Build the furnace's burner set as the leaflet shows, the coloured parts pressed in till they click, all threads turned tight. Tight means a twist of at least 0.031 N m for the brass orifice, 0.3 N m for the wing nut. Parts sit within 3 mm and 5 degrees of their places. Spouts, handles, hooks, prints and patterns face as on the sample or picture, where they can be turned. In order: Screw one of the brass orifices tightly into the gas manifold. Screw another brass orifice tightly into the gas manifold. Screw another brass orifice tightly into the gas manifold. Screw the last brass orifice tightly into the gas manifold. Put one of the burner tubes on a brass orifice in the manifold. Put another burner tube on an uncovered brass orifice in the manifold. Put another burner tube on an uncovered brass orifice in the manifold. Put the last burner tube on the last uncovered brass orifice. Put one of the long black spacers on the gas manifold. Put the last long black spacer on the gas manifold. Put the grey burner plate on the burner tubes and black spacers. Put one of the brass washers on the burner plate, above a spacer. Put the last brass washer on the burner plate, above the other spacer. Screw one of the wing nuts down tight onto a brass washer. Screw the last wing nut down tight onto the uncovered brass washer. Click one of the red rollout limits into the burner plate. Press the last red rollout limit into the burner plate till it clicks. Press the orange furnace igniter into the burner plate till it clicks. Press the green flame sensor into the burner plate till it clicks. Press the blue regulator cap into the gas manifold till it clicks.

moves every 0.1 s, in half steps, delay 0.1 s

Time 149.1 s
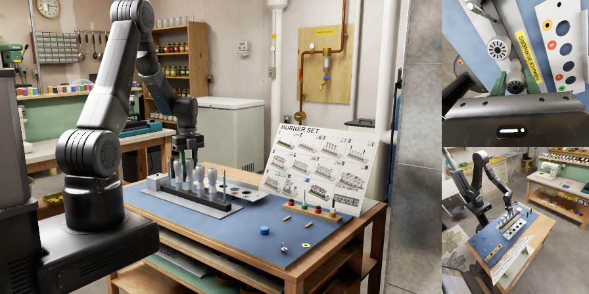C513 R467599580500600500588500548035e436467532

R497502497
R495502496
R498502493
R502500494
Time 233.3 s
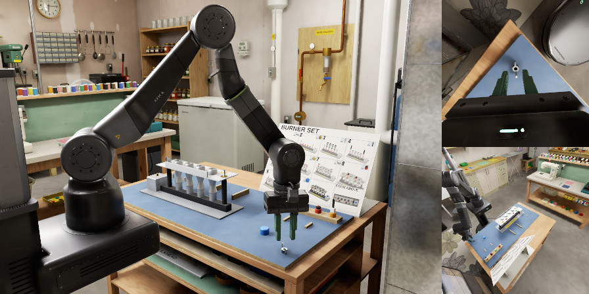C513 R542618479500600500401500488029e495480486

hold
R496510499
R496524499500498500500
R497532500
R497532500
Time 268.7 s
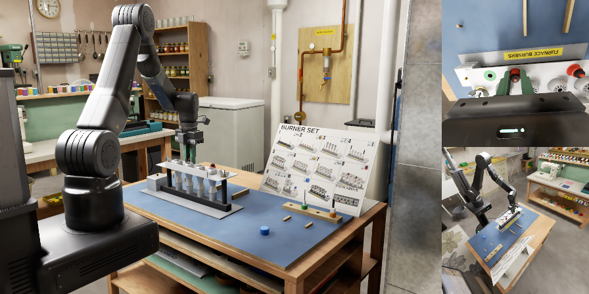C513 R468595592500600500576500435019e436470536

R500530497
R498528496
R498522496
R498514496
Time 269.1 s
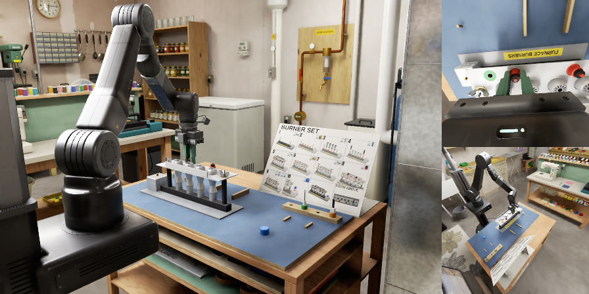C513 R468595592500600500576500435019e436470536

R498508496
R498504496
hold
hold
R500504497500500500513
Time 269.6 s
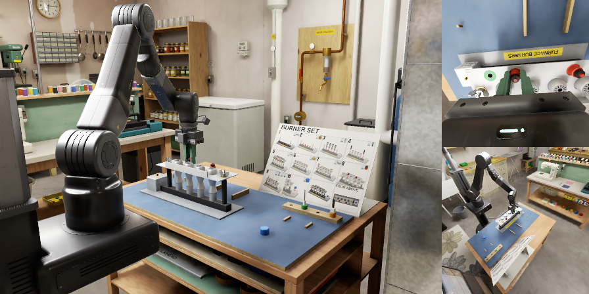C513 R468595592500600500576500435019e436470536

hold
hold
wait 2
R500500497
R498488496
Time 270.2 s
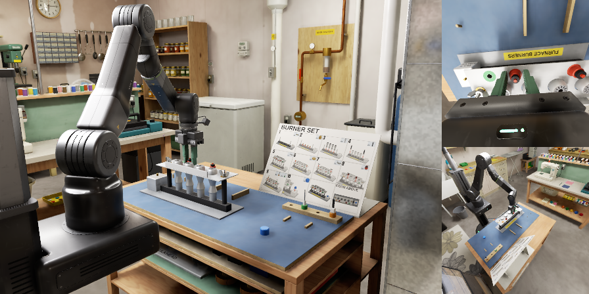C513 R468596592500600500576500435032e436470536

R500470497
R507458495
R518456489
R538462477
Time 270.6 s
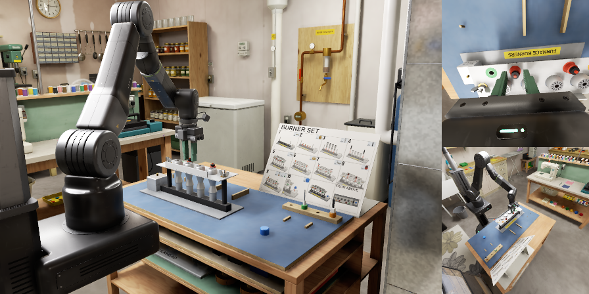C513 R469589591500600500576500435032e435467531

R565470464
R584482454
R593490450
R594496452
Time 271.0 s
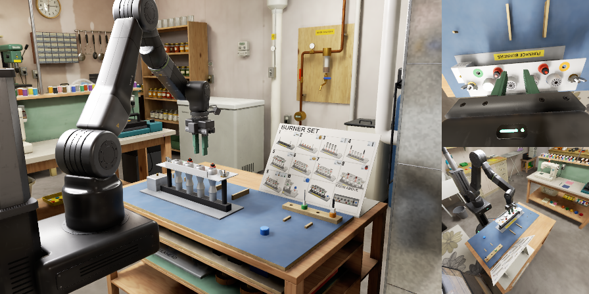C513 R481584584500600500576500435032e441465527

R594500449
R594504449
R593506451
R593508451
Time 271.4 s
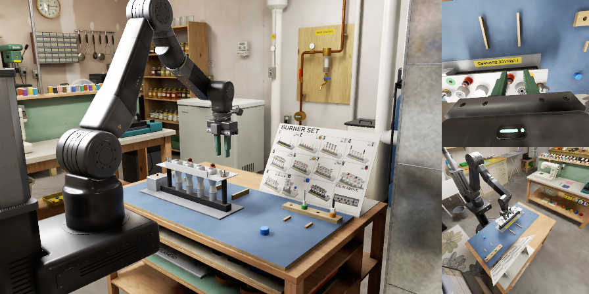C513 R502584574500600500576500435032e451466524

R593510451
R593512451
R593512451
R593514451
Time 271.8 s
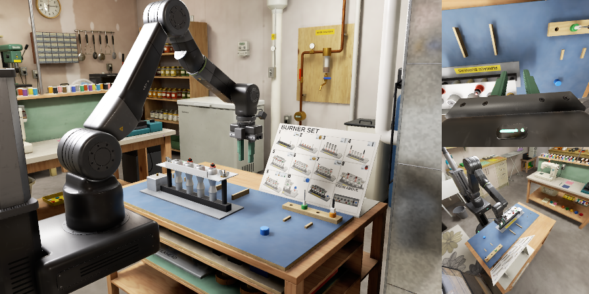C513 R525587562500600500576500435032e467472521

R593516451
R591516452
R591516452
R591518452
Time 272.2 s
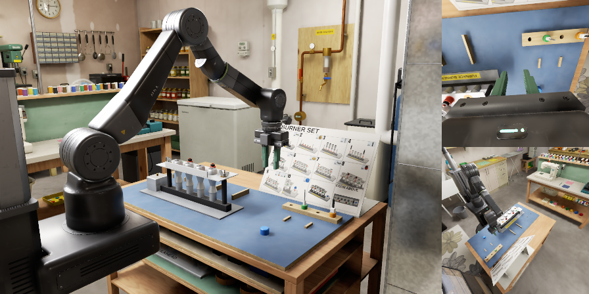C513 R546591551500600500576500435032e480479518

R591520452
R591520452
R590522454
R590524454
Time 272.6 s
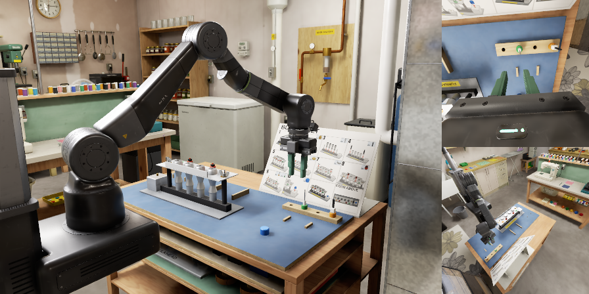C513 R564595542499600500576500435032e490487515

R587526454
R578526459
R560526467
R540524479
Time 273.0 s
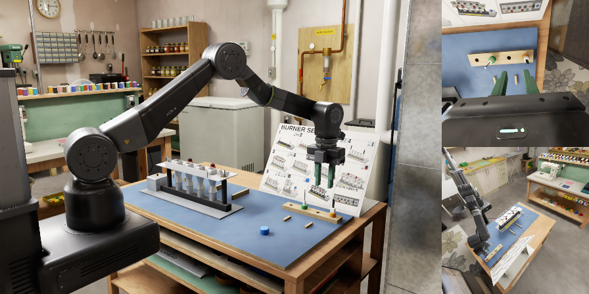C513 R583601532499600500576501435032e503501511

R519522490
R503516497
R497506500
hold
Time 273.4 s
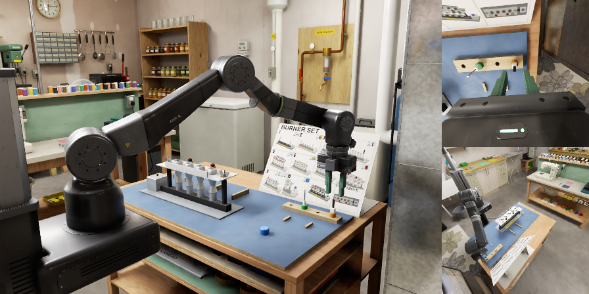C513 R589606529500600500576500435032e507508510

R497498500
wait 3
R496496502
hold
R496498502
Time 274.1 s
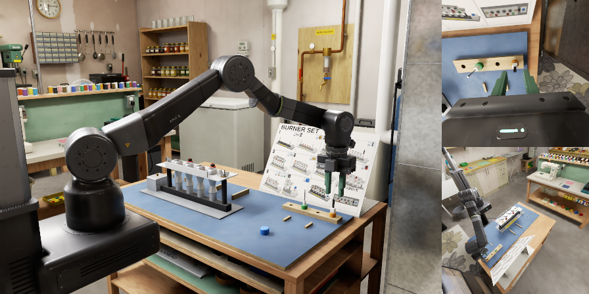C513 R589606530500600500576500435032e507508510

hold
hold
R496514499500498500500
R497530497500496500500
R498540499500496500500
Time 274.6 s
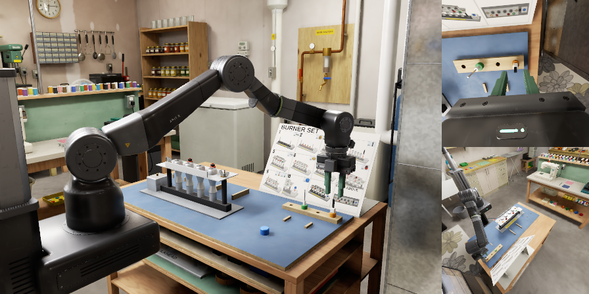C513 R588608530500600500576500435032e507510511

R497542500
R497544500
R497542500
R497538500
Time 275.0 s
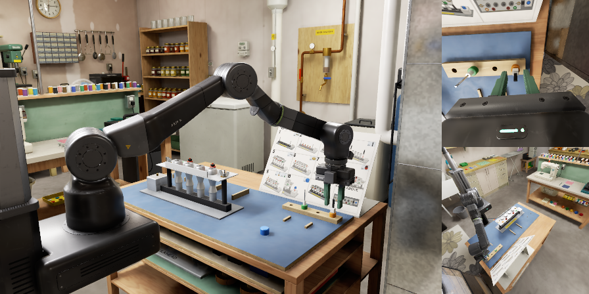C513 R589618530500600500577500436032e510515512

R497530500
R498516499
hold
hold
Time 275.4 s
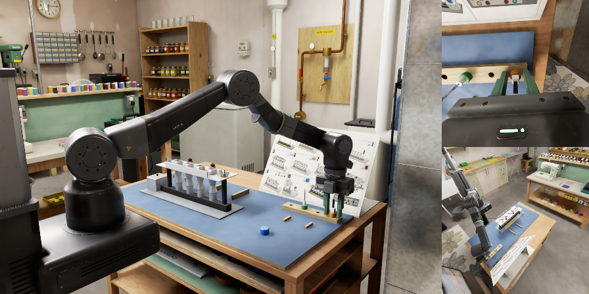C513 R589624530500600500577500436032e511518512

R497496500
R497496500500500500483
hold
R497498500
hold
